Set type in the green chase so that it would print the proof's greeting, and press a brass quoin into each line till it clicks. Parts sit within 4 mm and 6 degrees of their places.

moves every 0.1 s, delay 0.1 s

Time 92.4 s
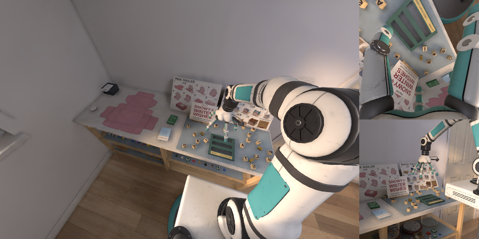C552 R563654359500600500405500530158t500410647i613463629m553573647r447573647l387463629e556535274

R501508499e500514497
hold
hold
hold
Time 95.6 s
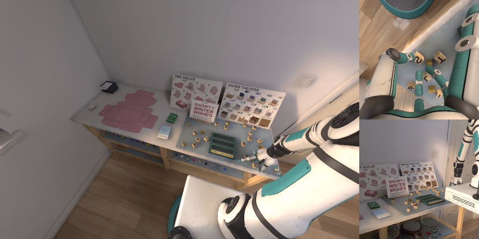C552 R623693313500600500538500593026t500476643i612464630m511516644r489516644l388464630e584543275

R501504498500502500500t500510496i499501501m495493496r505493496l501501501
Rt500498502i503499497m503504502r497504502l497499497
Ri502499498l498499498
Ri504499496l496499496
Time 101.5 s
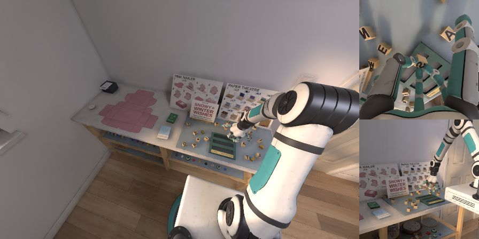C552 R597691362502599511440510421020t500482646i601467639m511516647r491513645l399467639e573549295

R498498529486523513500
R498501531485524513500
R497507527486521511500
R496511519489517508500m497494497
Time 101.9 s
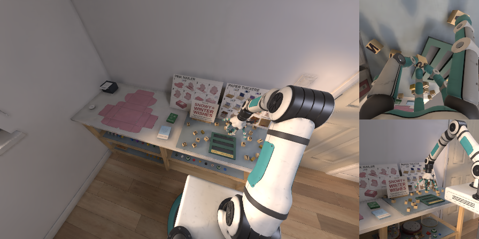C552 R595690373485599495419485443020t500482646i601467639m511516647r491513645l399467639e577560305

R496512510493510505500t500503499m496494497r501499500l501500501
R497510503497504502500t500502499i499501500m497494497r500499500l502501501
hold
Rm497495498r499500500l500500499
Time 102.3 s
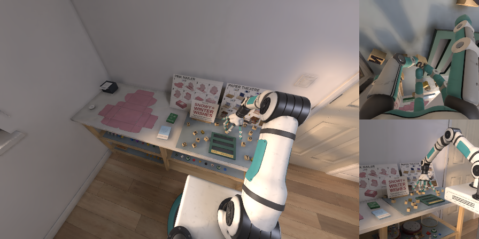C552 R593695378476596486413472460019t500482646i600467639m511516647r491512645l400467639e580571313

R500499499i501499499r500501500
Rl498499499
hold
hold
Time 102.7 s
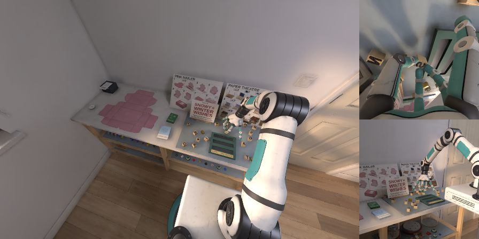C552 R593695378476596486413472460019t500482646i600467639m511516647r491513645l399467638e580571313

R501503499500501500500
R501507499
R500508499
R500505499t500501499i501500500m498496498
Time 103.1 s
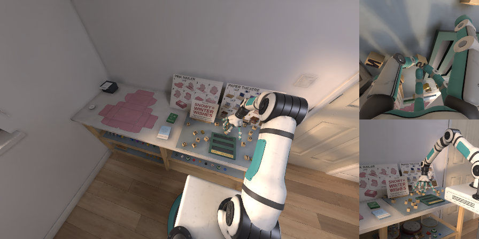C552 R593698378476596486412472461019t500482646i600467639m511516647r491513645l399467639e580572313

R500503499t500501500m499499499
Rt500499500i499500500m500501500
Ri499500500m501501500r499501500
Rt500499500m501501500r499501500
Rt500498500m501501500r499502500
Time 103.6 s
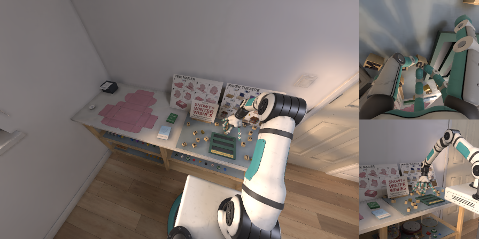C552 R593699378476596486412472461021t500481646i600467639m511517647r491513645l399467639e580573314

Rt500497500m502503500r498503500
Rt500494500i504499497m504505500r496506501l496499497
Ri507498495m503504500r495506501l492498494
Rt500496500i508498495l491497493
R501498499i506498496m501500500l492497493
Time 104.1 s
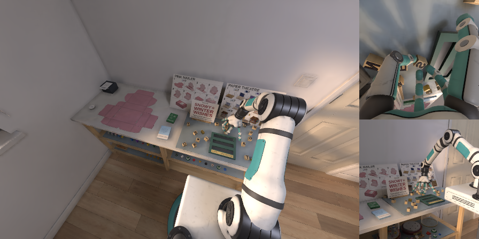C552 R593699378476596486412472461032t500476646i603466636m514521647r487518646l396466637e580573314

R502494499i506498495
R502490500l497499497
R502486500502499498500
R502484500504498495500i502500498
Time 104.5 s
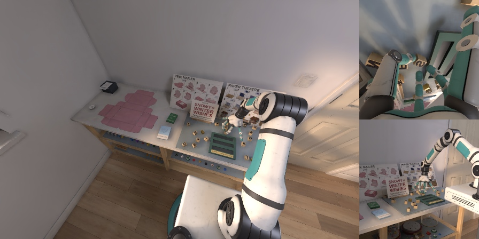C552 R594697378476596486412472461036t500474646i611464631m515521647r485520646l389464630e580572313

R499487498506497491500i501500499l499500499
R496493496507496489500
R494498495507496488500
R495501495507496489500
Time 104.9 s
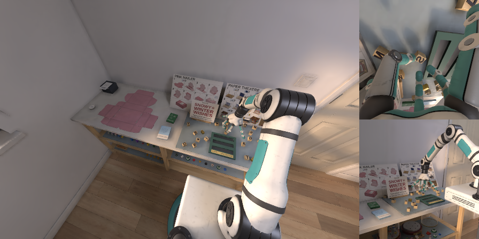C552 R594693378487599493412486456036t500474646i612464629m515521647r485520646l388464629e576564309

R497503496505497492500
R499504498
R500502499501500499500
hold
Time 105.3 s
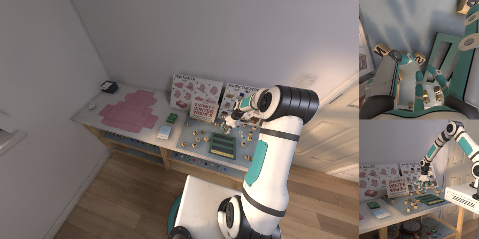C552 R592694377499600500413499451036t500474646i612464629m515521647r485520646l387464629e572560307

hold
hold
R500506499500499500500
R500512499t500501500m498498499r500499500
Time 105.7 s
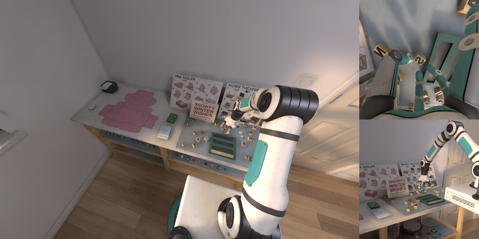C552 R592694377499600500413500452036t500474646i612464629m515521647r485520646l387464629e572560307

R500513499500499499500t500504500m497495499r502497500
R500510499
R500505499t500504500m497496500r503497500
R500502499t500504500m497497500r503497500
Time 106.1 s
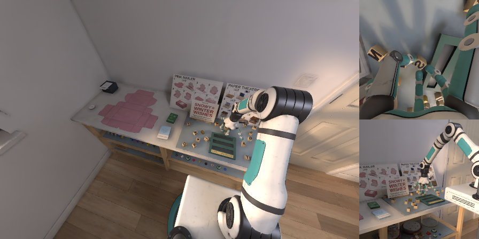C552 R592699377500600500413500450030t500477646i612464629m513518646r486519646l387464629e572563309

Rt500499500m500501500r503497500
Rt500499500r503496500
Rt500503498m498497498r501499499l501500501
Rt500508497i497501503m496494498r502497498l503501503
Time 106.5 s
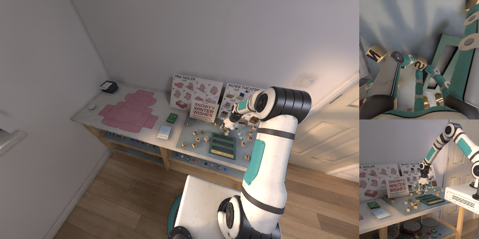C552 R592700377500600500413501450027t500477647i612464629m513518647r489516647l387464629e572563310

Rt500508497i495501504m496493498l504501504
Rt500504498i497501503m498496498r500499499l503501502
Rt500498500i501500499m501500499r497504500l499500499
Rt500495500i504499497m503503499r496506501l497499497
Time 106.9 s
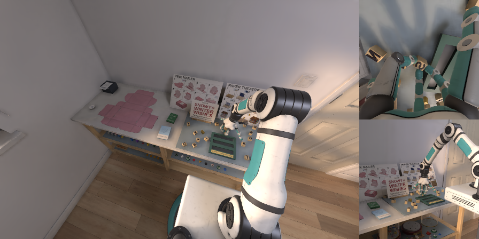C552 R592700377500600500413501450024t500480646i609464632m512518647r489514646l391465632e572563310

Rt500495501m503503500r496506502
Rt500496500m503503500r497504501
hold
hold
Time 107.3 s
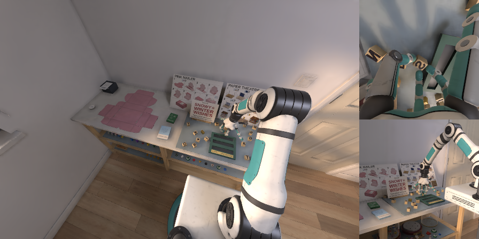C552 R592700377500600500413500450034t500474647i613463629m514520646r485520647l388464630e572563310

hold
Rm501501501
Rt500501500
Rm500500501r501499500
Rt500504500m498497500r503496500
Rt500507500m497496500
Rt500504500m497496500r503496500
Rt500504500m497496500r503496500
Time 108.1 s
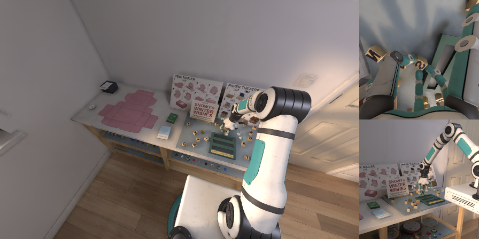C552 R592700377500600500413500450029t500478646i613463629m513518647r487518647l388464629e572563310

Rt500501500m499499500r501499500
Rt500504498i499500501m498497498r502498498l502500502
Rt500507496i495502504m497495496r503497497l504501504
Ri493502506l506502505
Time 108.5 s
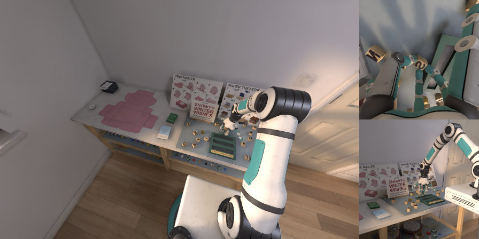C552 R592700377500600500413500450025t500479646i612463630m512518647r489515646l388464630e572563310

Rt500506498m496493497r502497499l506502505
Ri494502505l506502505
Rt500504499i494502505r501499500l506502505
Rt500503499i494502505m497494498r501500500l506502504
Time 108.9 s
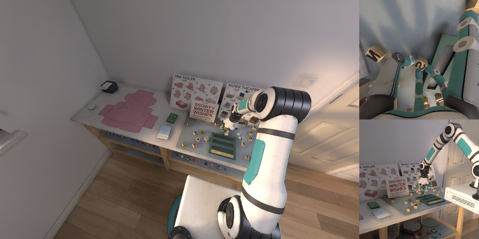C552 R592700377500600500413500450023t500480646i605466636m512518647r490514645l395466636e572563310

Rt500504498i496501503l506502504
Ri500500499m498494497
Rl504501502
R501495499
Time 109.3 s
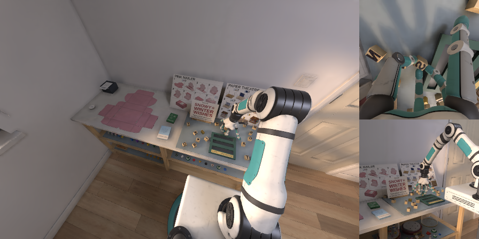C552 R592700377500600500413500450024t500480646i599468640m512518647r490514646l401468640e572563310

R501490498t500503499i505498496r501500500l501500500
R501482497500499500500m497495498l498500499
R502477494501496500500i506498495
R505480484503488499500i506498496r501501500
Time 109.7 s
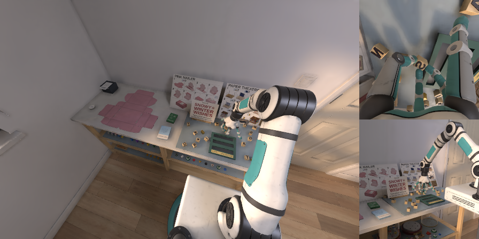C552 R592695377501600500414501449024t500479647i600467640m513518647r490514646l402468640e572561308

R507486473505481498500
R509494466507476497500
R510500465507475496500t500504498m497494497r501499499
R508504474505482497500t500505498i501500499l501500501
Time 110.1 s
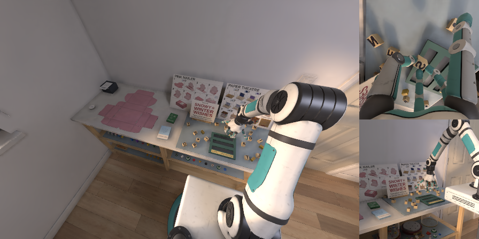C552 R595690366503600509432509427024t500480647i603466638m513518647r490515646l401468640e572552298

R505505486502490498500l502500501
R502503495501496499500l503501502
hold
R500499499500500500500
